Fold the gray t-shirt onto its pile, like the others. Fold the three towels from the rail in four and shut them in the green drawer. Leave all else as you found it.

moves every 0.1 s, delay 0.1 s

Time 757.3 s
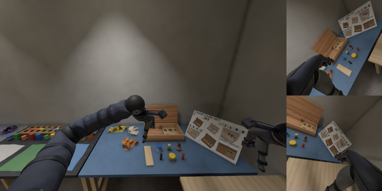C517 R606585322500600500544500590096t515488623i521606624m504606625r487607622l472604602e625578237 L504584353500600500457500410096t515512623i521394624m504394625r487393622l472396602e420570332 E526517

R501500499 B515499428
B515499424
L501499499 B515498421
L501499499 B516498419
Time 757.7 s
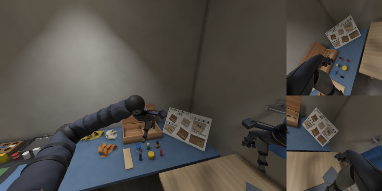C517 R606585322500600500544500590096t515488623i521606624m504606625r487607622l472604602e625578237 L504585353500600500456500410096t515512623i521394624m504394625r487393622l472396602e420570331 E526517

R501500499 B516498419
B516498419
B516498419
B516498420
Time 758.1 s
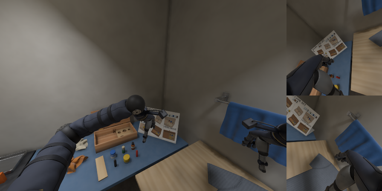C517 R606585322500600500544500590096t515488623i521606624m504606625r487607622l472604602e625578237 L504584353500600500456500410096t515512623i521394624m504394625r487393622l472396602e420570332 E526517

B516498421
B515498424
B514498427
B513498431
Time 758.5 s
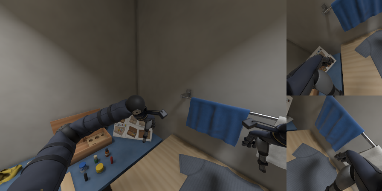C517 R606585322500600500544500590096t515488623i521606624m504606625r487607622l472604602e625578237 L504584353500600500456500410096t515512623i521394624m504394625r487393622l472396602e420570332 E526517

B513499436
B512499441
B510499446
L499500500 B509499451
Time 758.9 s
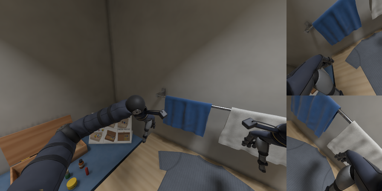C517 R606585322500600500544500590096t515488623i521606624m504606625r487607622l472604602e625578237 L504584353500600500456500410096t515512623i521394624m504394625r487393622l472396602e420570332 E526517

B508499458
R499499500 L498499499 B506499465
B505499473
R498499500 B504499480
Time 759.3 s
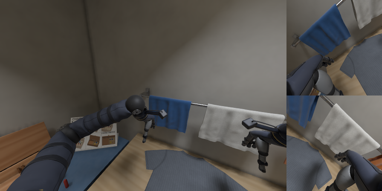C517 R606585322500600500544500590096t515488623i521606624m504606625r487607622l472604602e624578237 L504584353500600500456500410096t515512623i521394624m504394625r487393622l472396602e419570332 E526517

R498499500 B502499488
R498500501 L498500500
hold
hold
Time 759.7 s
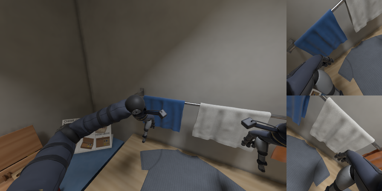C517 R605585322500600500543500590096t515488623i521606624m504606625r487607622l472604602e624578237 L504584353500600500457500410096t515512623i521394624m504394625r487393622l472396602e419570332 E526517

hold
hold
hold
hold
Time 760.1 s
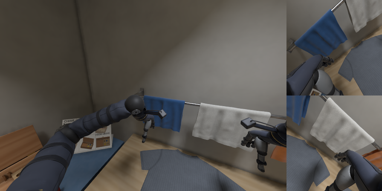C517 R605585322500600500544500590096t515488623i521606624m504606625r487607622l472604602e625578238 L504584353500600500456500410096t515512623i521394624m504394625r487393622l472396602e419570332 E526517

hold
B500500500 E498503
E486523
E467554
E447588
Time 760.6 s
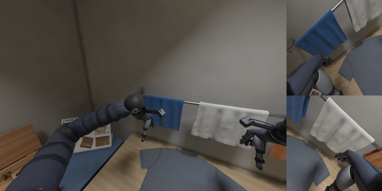C518 R604585324500600500542500591096t515488623i521606624m504606625r487607622l472604602e624578239 L502584353500600500458500409096t515512623i521394624m504394625r487393622l472396602e418569330 E525519

E433612
E428620
E433611
E449585
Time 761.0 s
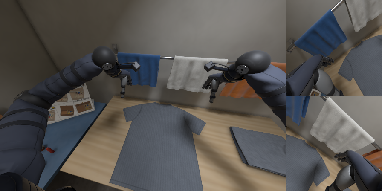C543 R576575350500600500518500598096t515488623i521606624m504606625r487607622l472604602e617568273 L470574353500600500482500402096t515512623i521394624m504394625r487393622l472396602e394559310 E510543

E470550
hold
hold
hold
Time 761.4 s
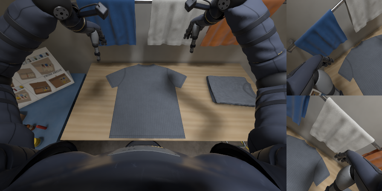C559 R554569365500600500501500600096t515488623i521606624m504606625r487607622l472604602e607562297 L449568350500600500499500400096t515512623i521394624m504394625r487393622l472396602e381553295 E500560

hold
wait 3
R500504500e500504500 L500504500e500504500
R500509500e500510500 L500510500e500510500
R500515500e500515500 L500515500e500516500
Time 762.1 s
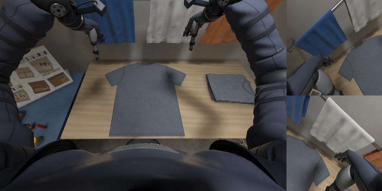C560 R553569366500600500501500600096t515488623i521606624m504606625r487607622l472604602e607562298 L448568350500600500499500400096t515512623i521394624m504394625r487393622l472396602e381553295 E500560

R500520500e500519500 L500519500e500519500
R500525500e501523499 L500524500e499522499
R500527500e501524499 L500527500e499524499
R500525500e500524499 L500525500e499524499
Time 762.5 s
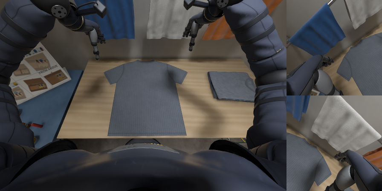C560 R553569366500600500501500600096t515488623i521606624m504606625r487607622l472604602e607562297 L448568350500600500499500400096t515512623i521394624m504394625r487393622l472396602e381553294 E500560

R500519500e500520500 L500519499e500520500
R500519500e500519500 L500519499e500520500
R500519499e500520500 L500520500e500520500
R500519499e500519500 L500519500e500519500
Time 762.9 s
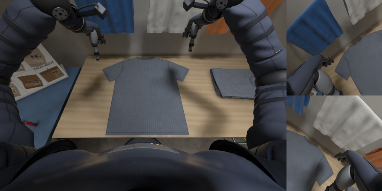C560 R553570366500600500501500600096t515488623i521606624m504606625r487607622l472604602e607562297 L448569350500600500499500400096t515512623i521394624m504394625r487393622l472396602e381554294 E500560

R500519500e500519500 L500519500e500519500
R500519500e500519500 L500518500e500519500
R500518500e500519501 L500518500e500518500
R500520500e500520500 L500520500e500520500
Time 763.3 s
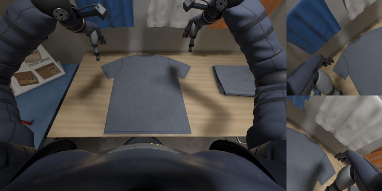C560 R553570366500600500501500600096t515488623i521606624m504606625r487607622l472604602e607563297 L448569350500600500499500400096t515512623i521394624m504394625r487393622l472396602e381554294 E500560

R500520500e500520500 L500520500e500521500
R500520500e500520500 L500520500e500520500
R500519500e500520500 L500520499e500520500
R500519500e500520500 L500519499e500520500
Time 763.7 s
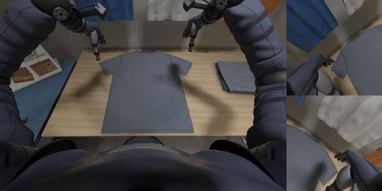C560 R553570366500600500501500600096t515488623i521606624m504606625r487607622l472604602e607562297 L448569350500600500499500400096t515512623i521394624m504394625r487393622l472396602e381554294 E500560

R500519500e500519500 L500519500e500519500
R500517500e500518501 L500517500e500518501
R500512500e499516502 L500512500e501516502
R500506499e498510502 L500506500
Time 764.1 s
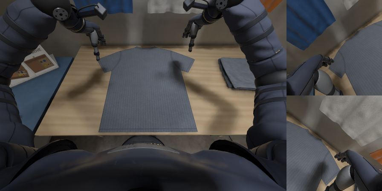C560 R553570366500600500501500600096t515488623i521606624m504606625r487607622l472604602e607562297 L448569350500600500499500400096t515512623i521394624m504394625r487393622l472396602e381554294 E500560

Re501503499 L500501500
hold
hold
hold
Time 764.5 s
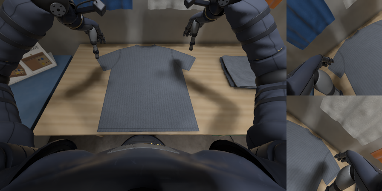C560 R553568366500600500501500600096t515488623i521606624m504606625r487607622l472604602e607562297 L448567350500600500499500400096t515512623i521394624m504394625r487393622l472396602e381553295 E500560

Lt500499500i500501500m500501500r500501500
L498503503501503501500t500491501i500509501m500509500r500509500l500507504
L495506507502507502500t500489501i500513501m500512500r500512500l500509505
L494508509502508502500t500485501i500514501m500512500r500512500l500509504
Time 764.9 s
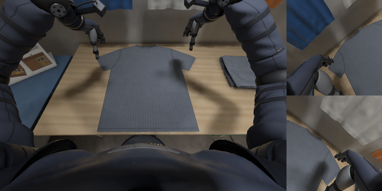C560 R553569366500600500501500600096t515488623i521606624m504606625r487607622l472604602e607562297 L448568351499600501497501400096t515510624i521397625m504396625r488395622l472397603e381553294 E500560

L494508509502509502500t500487500i500512500m500512500r500512500l501510504
L494509510503510502500t500487500i500512500m500512500r500512500l501508503
R500500500 L493509511503510503500t500487500i500511500m500512500r500512500l500513502
L492510511503510503500t500487500i500512500m500512500r500512500l500513501
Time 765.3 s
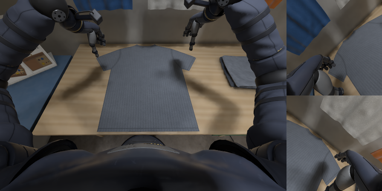C560 R553569366500600500501500600096t515488623i521606624m504606625r487607622l472604602e607562297 L445572355496600504484504401064t515493624i521415626m504412625r488412622l472409609e378555291 E500560

L492511512503511503500t500490500i500506500m500512500r500511500
L492511513504512503500t500494499i500504499m500502499r500507500l500505499
L492511513504513503500t500501500i500503500m500502500r500502500l500500499
L491511513504513503500t500497500i500504500m500502500r500502500l500502500
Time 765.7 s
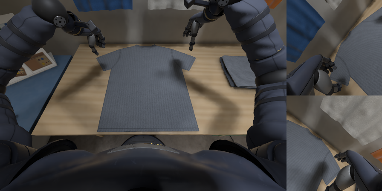C560 R553568366500600500501500600096t515488623i521606624m504606625r487607622l472604602e607562297 L442576361493599510467507406040t515480624i521425625m504425625r488425622l472423610e376558288 E500560

L490512513504513503500t501485497i500509499m500507499l500502500
L491513514504513503500t500499500i500501500m500501500
L491513515504514504500t500502500m500501500
L490513515504514504500m500499501
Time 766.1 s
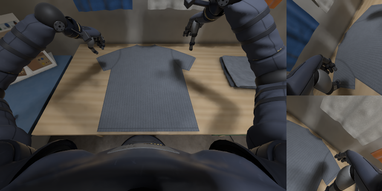C560 R553568366500600500501500600096t515488623i521606624m504606625r487607622l472604602e607562297 L438581367491598517448510415026t516471623i521432625m504429624r488427622l472425609e374560286 E500560

L490513515504514504500
L489513515504514504500
L490513515504514504500
L490513515504514503500
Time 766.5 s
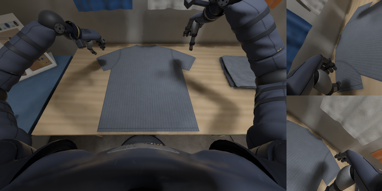C560 R553568366500600500501500600096t515488623i521606624m504606625r487607622l472604602e607562297 L433587374489596525431511429036t515478624i521428625m504428625r488427622l472425609e374562285 E500560

L490513515504515503500
L490513514504515504500
L490513514504514504500
L490512514504513504500
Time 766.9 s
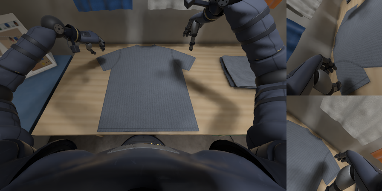C560 R553568366500600500501500600096t515488623i521606624m504606625r487607622l472604602e607562297 L429593381490594533416510446036t515478624i521428625m504428625r488427622l472425609e376565286 E500560

L491512514504513504500
L491512514504513504500
L491512513504513503500
L491511512503512503500
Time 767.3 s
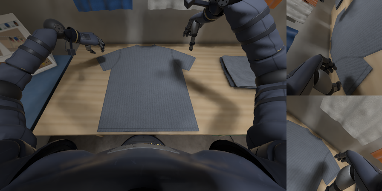C560 R553569366500600500501500600096t515488623i521606624m504606625r487607622l472604602e607562297 L425598388492591540407508465036t515478624i521428625m504428625r488427622l472425609e379568290 E500560

L491511512503512504500
L492510512503511504500
L492509511503510503500
L493508511503510503500
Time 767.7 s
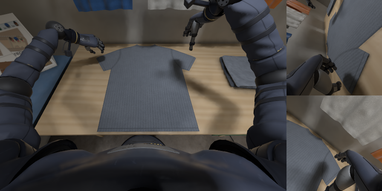C560 R553569366500600500501500600096t515488623i521606624m504606625r487607622l472604602e607562297 L421603393496589545402504482036t515478624i521428625m504428625r488427622l472425609e384569294 E500560

L493508510503509503500
L494508509502508502500
L494507508502507502500
L497504505502505502500
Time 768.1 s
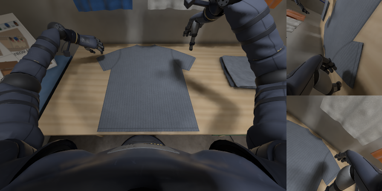C560 R553569366500600500501500600096t515488623i521606624m504606625r487607622l472604602e607562297 L418606398499587549400501496036t515478624i521428625m504428625r488427622l472425609e390570299 E500560

hold
L500499499500500500500
hold
hold
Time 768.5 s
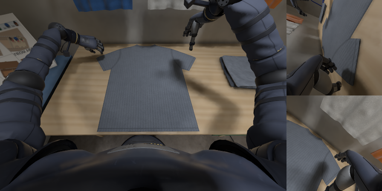C560 R553569366500600500501500600096t515488623i521606624m504606625r487607622l472604602e607562297 L417607399500586550400500501036t515478624i521428625m504428625r488427622l472425609e392569301 E500560

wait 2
R498500499500500501500 L500500500
R495501498499499502500
R491502496498498503500
R487503494497498505500e499499501
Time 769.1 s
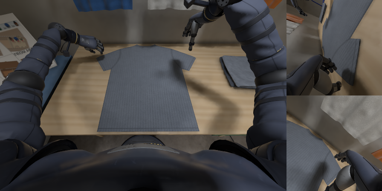C560 R552569365499600499500501600096t515488623i521606624m504606625r487607622l472604602e607562298 L417607399500586550400500500036t515478624i521428625m504428625r488427622l472425609e392569301 E500560

R484504492496497506500e501496500
R481504489495496507500e499498501
R478504487493496509500e499499501
R474504484492496510500e498499502
